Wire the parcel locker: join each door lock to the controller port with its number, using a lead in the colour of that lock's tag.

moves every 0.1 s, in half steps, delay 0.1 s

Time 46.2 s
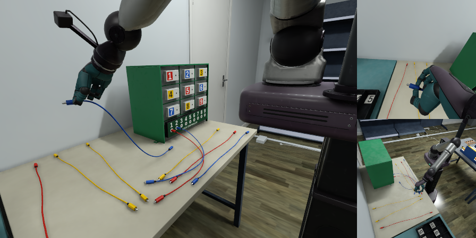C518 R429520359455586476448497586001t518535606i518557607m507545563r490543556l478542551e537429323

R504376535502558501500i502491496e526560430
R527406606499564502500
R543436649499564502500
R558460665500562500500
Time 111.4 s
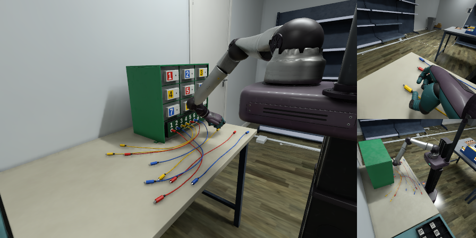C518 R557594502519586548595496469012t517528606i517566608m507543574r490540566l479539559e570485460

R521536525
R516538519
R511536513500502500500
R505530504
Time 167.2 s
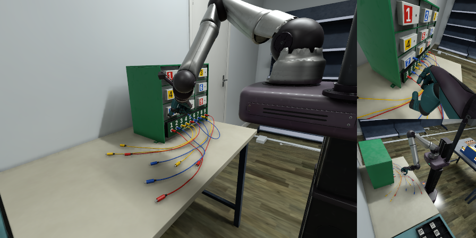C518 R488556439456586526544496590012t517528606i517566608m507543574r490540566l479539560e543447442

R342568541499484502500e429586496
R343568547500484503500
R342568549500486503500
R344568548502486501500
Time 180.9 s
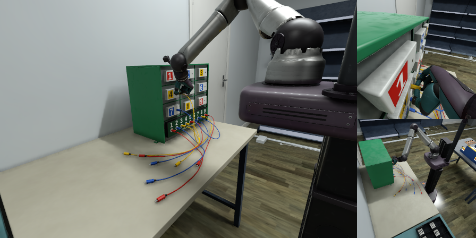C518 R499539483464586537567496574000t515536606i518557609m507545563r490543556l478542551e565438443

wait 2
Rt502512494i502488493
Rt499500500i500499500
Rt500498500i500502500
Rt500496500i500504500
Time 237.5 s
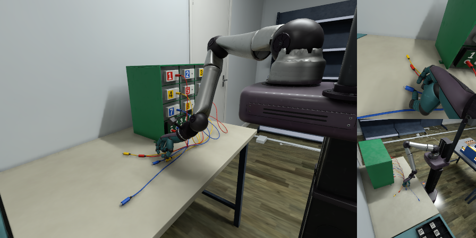C518 R476596417456586472442497582012t517528606i517566608m506543574r490540566l479539559e545484453

R485536494e491542496
R494530498e497536498
R498524499
R502520501
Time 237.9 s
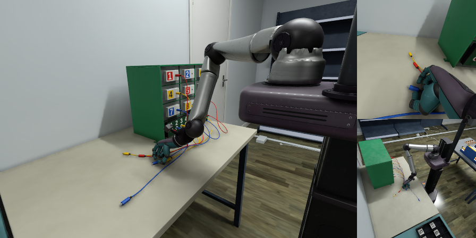C518 R472602416456586472442497582012t517528606i517566608m506543574r490540566l479539559e542490452

R502516501
hold
hold
Rt499504501i501495500
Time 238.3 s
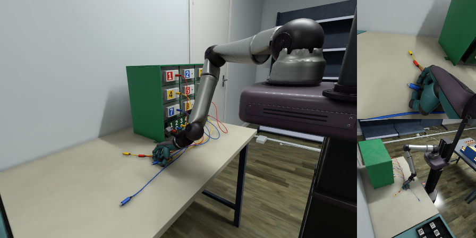C518 R472605416456586472442497581011t518529605i517566608m506543574r490540566l479539559e542493452

hold
hold
Ri500495500
Rt498502501
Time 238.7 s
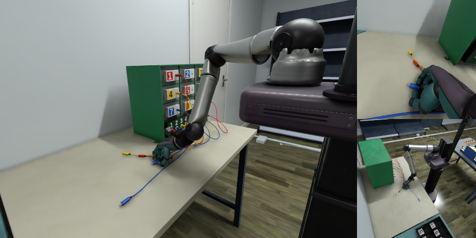C518 R472605416456586472442497582006t519531605i518562607m506543574r490540566l479539559e542492452

Rt498502501i500496501
Rt498503501i500496501
R501506498t498501500i500498499
Rt499505498i501494497m500500498r500500498l500500498
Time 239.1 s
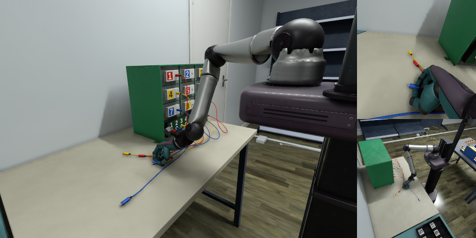C518 R472605416456586473442496582003t519533606i518558608m506543574r490540566l479539559e542492452

Rt500509496i502491495m500500497r500500497l501500497
Rm500500497
Rm500500497r500500497l501501497
Rt499509497m500500497r500500497
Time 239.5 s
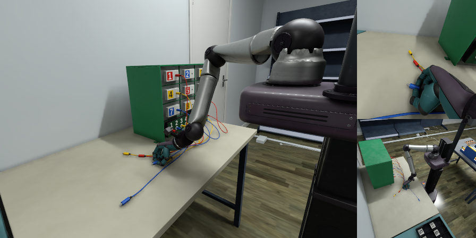C518 R472605416456586473442497582001t519534605i519556607m507544571r490540564l479539557e542493452

Rm500500497l500500498
Ri501491496m500500497r500500497l500500498
hold
Rm500500497r500501497l500501498
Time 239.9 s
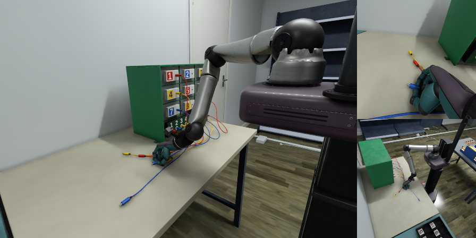C518 R472605416456586473442497582001t519534605i519557607m507544567r491540560l479540554e542493452

R503498500t500513494i502488493m500500497l500501498
R503486500t500514493i503486492
R501470498t500515492m500501498r499501498
R501456498t501514493i499487492l500501499
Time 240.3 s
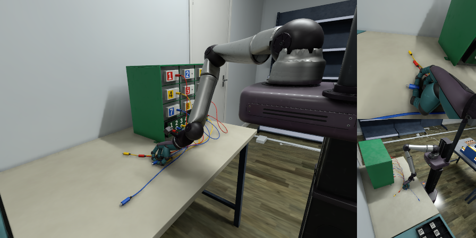C518 R472604416456586472442497582001t518534606i521556608m507544564r491541558l479541552e542492452

R504440501t501509495i501491495m500501499
R508422503500502500500t501507497i501493497m500501499r500501499
R521398512500512500500r500502499
R542376528500524500500e543390502
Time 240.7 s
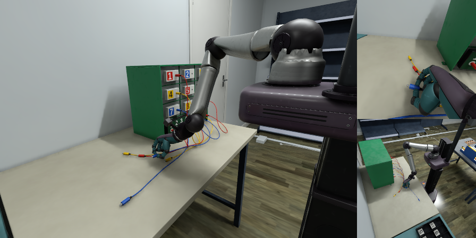C518 R472594417456586473443497582002t517534606i519556608m507545563r490542556l478542551e543484453

R564364541500538500500
R582360554500546500500t501509495i501491495
R591358558500552500500t501511494i502490494
R594358561502554501500t502512493i503488493
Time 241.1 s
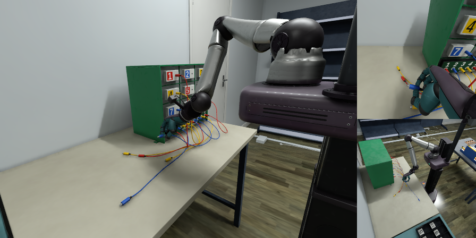C518 R482572424451586482461497592002t517534606i518556608m507545562r490543556l478542551e551465452

R598358563502556501500t502514493e593350446
R598362566500556500500t502515492i503486491e599346424
R602368574500556500500t502516491e605346403
R606380582500554500500i503485491e604354383
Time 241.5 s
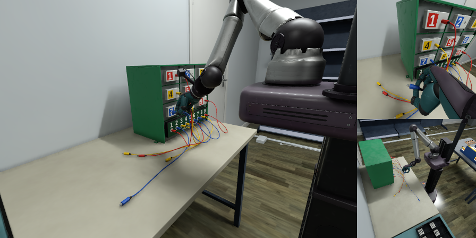C518 R497550435448585498491496599001t517534606i519556608m507545562r490543556l478542551e565441445

R611400595500552500500e602374376
R616422609500548500500e591402381
R619446618500542500500t501512494i502489493e580434402
R621466627500538500500t500507497i501493496e569462432
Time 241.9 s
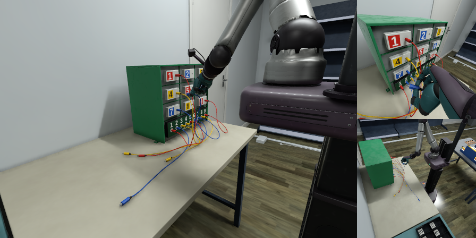C518 R515534451450585513519496598001t518534606i519556608m507545562r490543556l478542551e582419426

R622484632500534500500e560484462
R621492637500532500500e554498483
R623496638501532498500t501508496e547508497
R623498638501532498500i501492496e543514506
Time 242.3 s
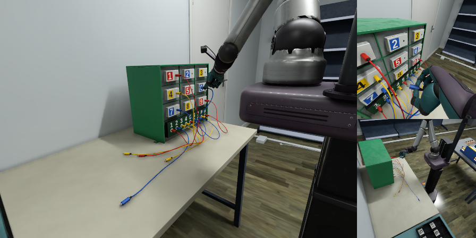C518 R535531473453585522538497593002t517534607i519556608m507545562r490543556l478542551e593415417

R621500637501532498500i501493496
R619500635500532500500i502492496
R613504638500530500500t501510495i502491495
R602510643500530500500t501512494i502489494e510536547
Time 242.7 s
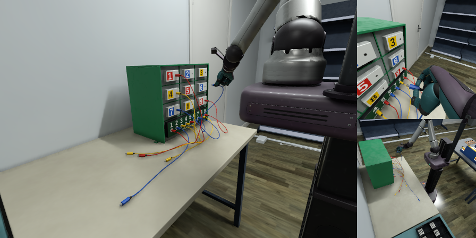C518 R554531495458585530553497585002t517534607i519556608m507545562r490543556l478542551e599417419

R575518643501526498500t501513493i501488492
R535530636501522498500t501515492i502487491
R495532620501516498500t502516491i502485490
R465530600i501486491
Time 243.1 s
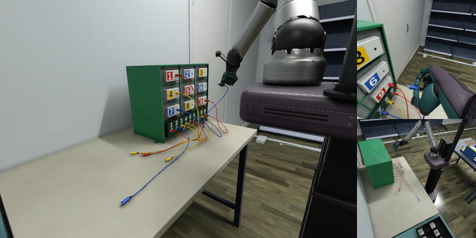C518 R566534519462586535565497576001t516534606i520556608m507545562r490543556l478542551e599424428

R447522580e457550560
R439516564
R442510549t502514492i503487492
R451506537t501509495i502491495
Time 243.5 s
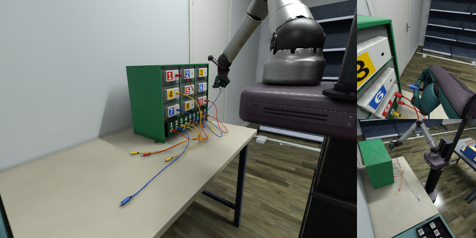C518 R558539532464586536567497574001t517535606i519556608m507545562r490543556l478542551e592432438

R468502524t501507496i501493496
R482500512
R493498503502502501500
R498498499
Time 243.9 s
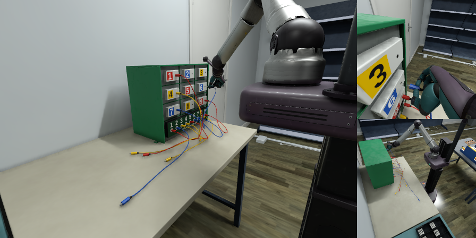C518 R553539537464586537567496574002t517534606i519556608m507545562r490543556l478542551e588435442

hold
hold
R492498504
R484498508
R479498512
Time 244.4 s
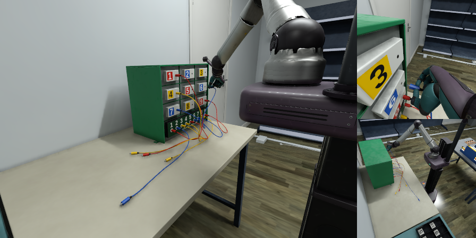C518 R552539537464585537567496574002t517534606i519556608m507545562r490543556l478542551e587436442

R482496512
R486496509
R490496507
R491496506
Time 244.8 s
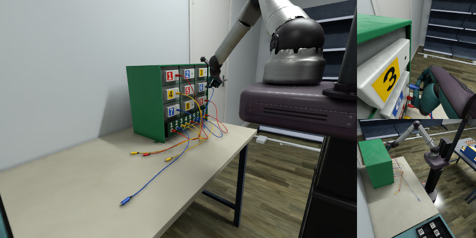C518 R549539539464585537567497574002t517534606i519556608m507545562r490543556l478542551e585437443

R491496506
Rt501509496i502491495
Rt501510495i502489494
Rt502512494i502488493
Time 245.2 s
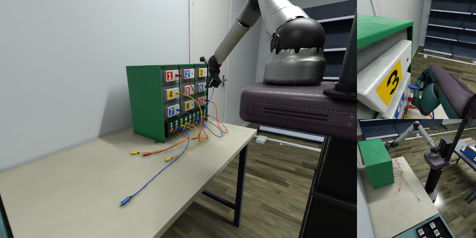C518 R549539540464585537568496573002t516534606i519556608m507545562r490543556l478542551e584438444

Rt503513493i503487492
Rt503515493i502485491
R492498497500498500500t504515492i500485490
hold
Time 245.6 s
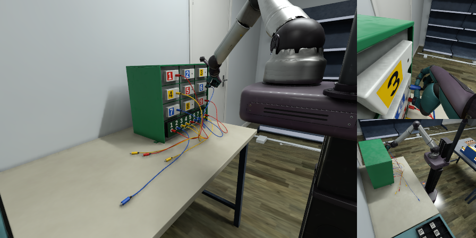C518 R549539541464585537568496574001t514535606i520556608m507545562r490543556l478542551e584438444

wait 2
Rt505518490i504482487
R496498499t506521487i505479484
R492498501t506522487
R486498505
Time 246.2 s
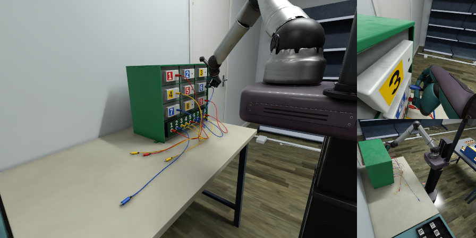C518 R548539541464585537567496574001t515535606i519556608m507545562r490543556l478542551e584438444

R480498508i505478483
R476496510
R475496511
R472496512
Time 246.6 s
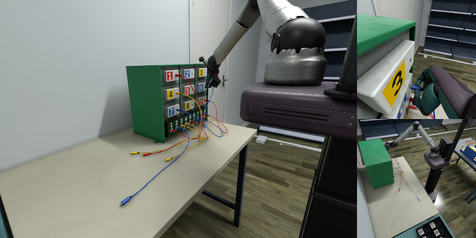C518 R548539541464586537568496573001t514535606i519556608m507545562r490543556l478542551e584439444

R473496510t507522486i505479484
hold
hold
hold
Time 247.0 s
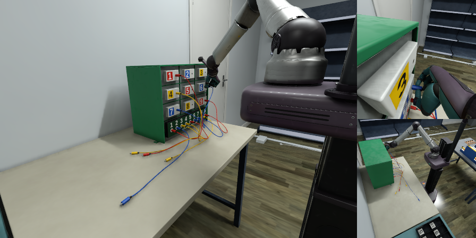C518 R547539542464585538568496573000t512536605i518556608m507545562r490543556l478542551e583439445

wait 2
R487496501
R493498500
R500498497
R504498495
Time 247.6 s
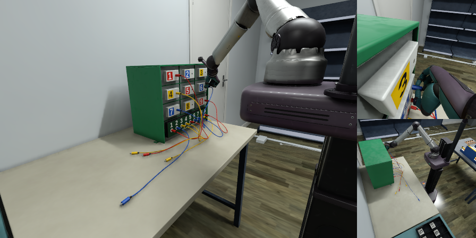C518 R547539542464585538568496573000t512536605i518557608m507545562r490543556l478542551e583439445

hold
hold
hold
Rt505517490i504483489
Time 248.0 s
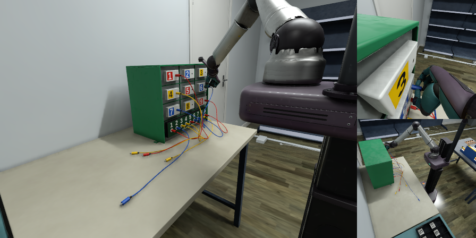C518 R547539542464585537567496574000t513536606i518556608m507545562r490543556l478542551e583439445

Rt502506497i501494497
Rt500499500i500501500
Rt500497500i500503500
R501500498t500494500i500505500
Rt502491500i499509499m500499505r500498504l501498503
Rt503493501m500499506l500499503
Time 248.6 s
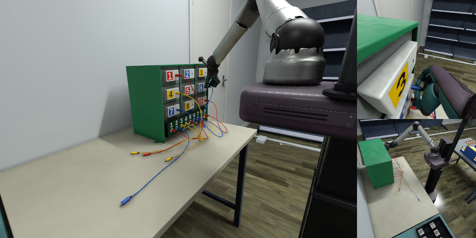C518 R547539542464585537567496574005t513533606i518559608m507545562r490543556l478542551e583439444

Rt503498501i499504500r500498507l501498506
R502494497t503502501m500500506l500499503
R509482491i500499500m500500505r500500504
R515468486t501501500m500499505r500500502l500500502
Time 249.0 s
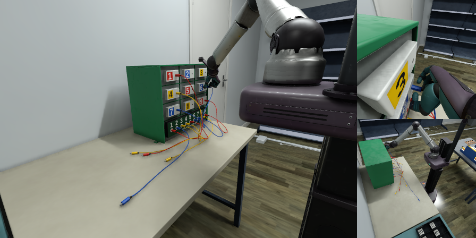C518 R547539542464585537567496574013t516527607i517566608m507544569r490541562l479540556e583439445

R528460475r500500502
R540458465r500500502e529460464
R560456447l500500502e538448451
R577454427e544438436
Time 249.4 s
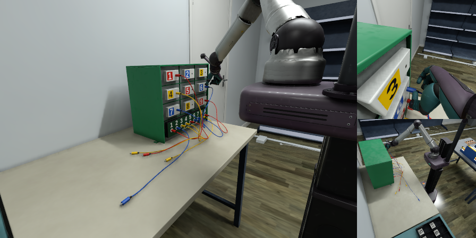C518 R551534539464585537567496574011t517528607i517566608m507543574r490541565l478540558e586434441

R578452399500494500500e546424415
R561454371500488500500e545422400
R509464354500478500500e536430403
R458478346498470499500l501499500e522444415
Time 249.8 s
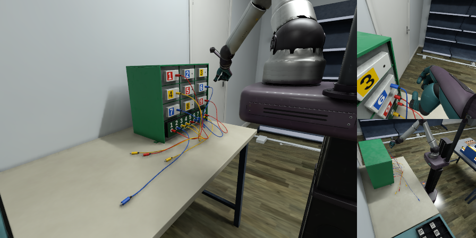C518 R562527526463585537566496575011t517528607i517566608m507543574r490541566l478540559e593423428

R414490349498464499500
R394498352498462499500
R388500355500462500500
R385500355500462500500e489478465
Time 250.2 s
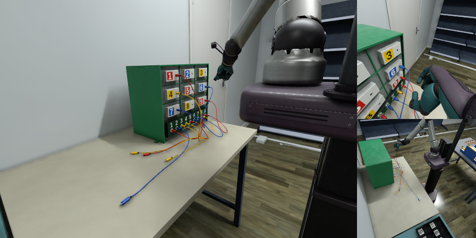C518 R552524501458586530551496586011t517528607i517566608m507543574r490541566l479539559e595415416

R387500356500462500500e485480469
R387500356499462502500e480484476
R387500356499460502500e472484480
R385500358499460502500e467488488
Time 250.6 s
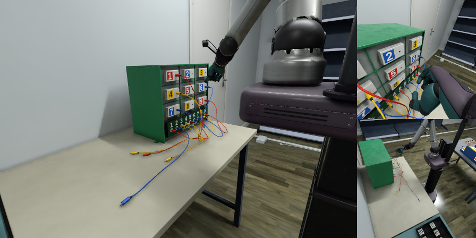C518 R533524478453586520533496594011t517528607i517566608m507543574r490541566l479539559e593411411

R387510359500458500500e467500508
R390524362500454500500e466516540
R396550368498448499500e469548591
R403576378498442499500
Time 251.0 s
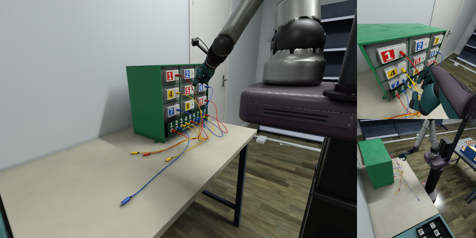C518 R515525455449586509510496599011t517528607i517566608m507543574r490541566l479539559e587411411

R416608398499436502500
R430634415499432502500
R446654434499430502500
R460664449499430502500e493698636
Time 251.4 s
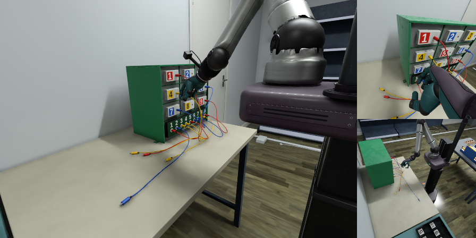C518 R500540437450586491476496597011t517528607i517566608m507543574r490541566l479539559e581427435

R472668457500432500500e506696608
R479664465502436501500e509686580
R484648471502448501500e505662555
R486632478500460500500e499640536
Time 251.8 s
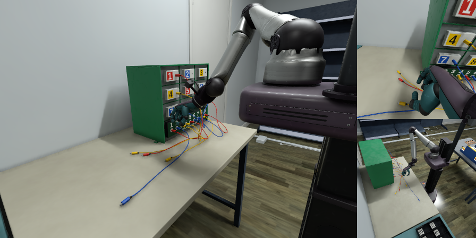C518 R493567429456586472442496581011t517528607i517566608m507543574r490541566l479539559e580458455

R490612483500474500500
R492594487500484500500
R494574488
R496554492500496500500
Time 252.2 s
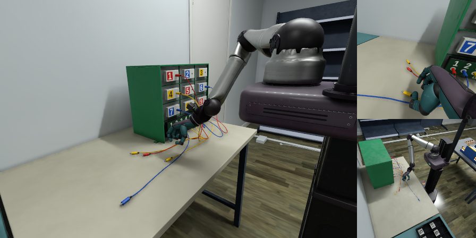C518 R491586425462586465428496569011t517528607i517566608m507543574r490541566l479539559e580479460

R499532494
hold
hold
hold
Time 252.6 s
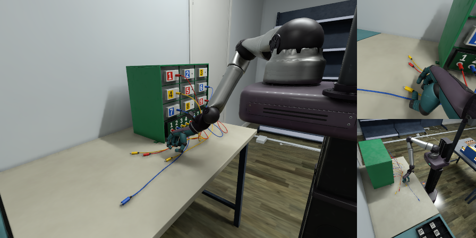C518 R491594424463585464426496567011t517528607i517566608m507543574r490541566l479539559e579486460

hold
R487514493501504498500
R477528488501508498500
R472542485501510498500
R473544486500510500500
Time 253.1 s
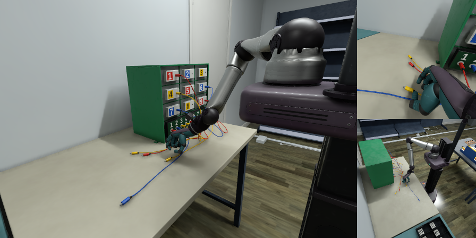C518 R489595424463586465427496569011t517528607i517566608m507543574r490541566l479539559e576488460

R484542491500508500500
R492536494
R500530497
R501522498
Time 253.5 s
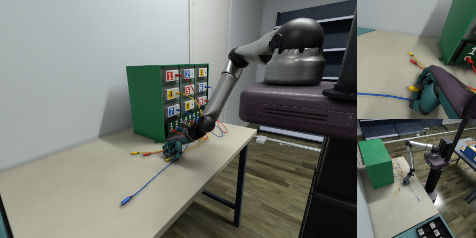C518 R485602422461586467431497572011t517528607i517566608m507543574r490541566l479539559e571495460

R501514498
hold
Rt499505501i501495500
hold
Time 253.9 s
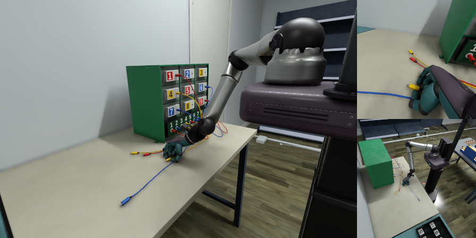C518 R486605422461586466431497572011t519528606i517566608m507543574r490541566l479539559e570497459

Rt499504501
R500506500i500495500
Ri500495500
Rt498502500i500495500
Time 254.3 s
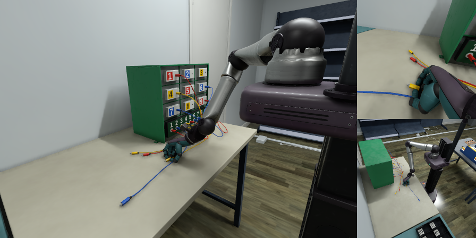C518 R486605422461586466431497572005t519532606i518561608m507543574r490541566l479539559e570497459

Rt498503500i500495500
Rt498501500i500499500
Rt499506498i501495498m500500498r500500498l500501498
Rt499509496i501492495m500500497r500500497l501500497
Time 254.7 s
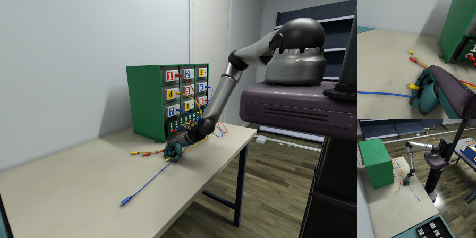C518 R485605422461586467431497572003t519532606i518557608m507543574r490541566l479539559e570497459

Rt499510496i502491495m500500497
Rm500500497r500500497l501500497
Rm500500497r500500497
Rm500500497l500500498
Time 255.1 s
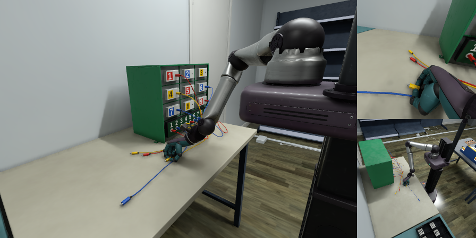C518 R485605422461586467431497572001t519534605i519556607m507543570r490540563l479539556e570497459

Rm500500497r500500497l500500498
hold
Rm500500497r500501497l500501498
R501498498t500513494i502487493m500500497
R501484498t500514493i502486492
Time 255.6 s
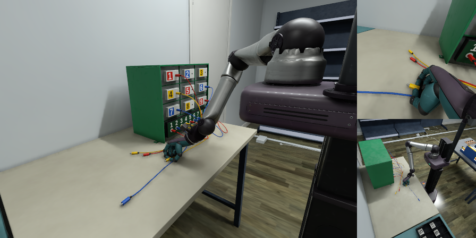C518 R485605422461586467431497572001t520534605i519557607m507543566r490540559l479539553e570497459

R501470498t500515493i503485492m500501498r499501499l500501499
R501456498t500513493i503487492r499501499e503464502
R503438500502502501500t500509496i502491495m500501499r500501498l500501499e508450503
R509418501500506500500t500507497i502493496m500501499r500501499l500501499
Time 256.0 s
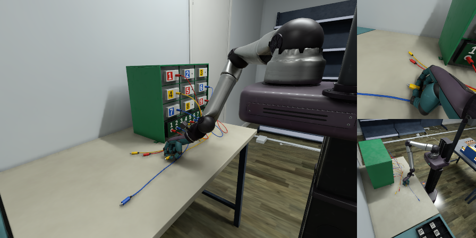C518 R485601422461586467431497572001t519534606i519556608m507544563r490542557l478541552e570494460

R525408506500522500500r500501499
R548410512500542500500
R568422519500562500500t500508496i500492496
R580434523500572500500t501510495i501490495e537486500
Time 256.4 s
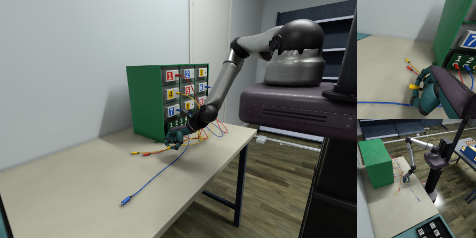C518 R488588423458586471439497579002t518534606i520556608m507545562r490543556l478542551e573482460

R584442524500578500500t501511494i501489494e539506504
R586446525500580500500t501513493i502488493e539522504
R587446526500582500500t502515492i502486491e533530502
R587446526501582498500t502516491i503485491
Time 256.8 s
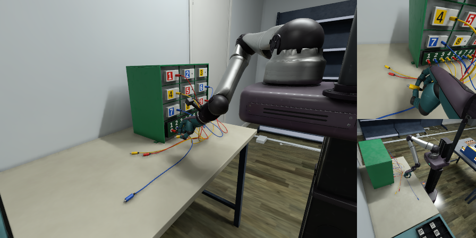C518 R501578428449586490475497597001t518534606i519556608m507545562r490543556l478542551e579481460

R593444535501582498500e540530499
R599438551501580498500e561514494
R607436574500576500500e594486486
R612432598500566500500e624450471
